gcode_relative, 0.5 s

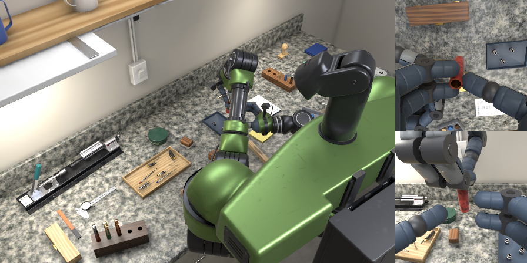R 575 -218 246, 93 38 0, 38 -93 0, 25, tips 0 -21 129, 12 21 130, -12 21 130. L 605 -209 260, 0 0 -100, 100 -9 0, 1, tips 0 9 129, 12 -10 131, -12 -8 130. Base. Camera -263 502 1206, 60 -40 -70, -56 -83 -1

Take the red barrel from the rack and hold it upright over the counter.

T1 G91 G1 X21.5 Y-20.5 Z-48.6 A-0.8 B1.2 C3.0 S25.2
T2 G91 G1 X20.7 Y21.2 Z-42.4 A0.2 B-0.7 C0.0 S0.0
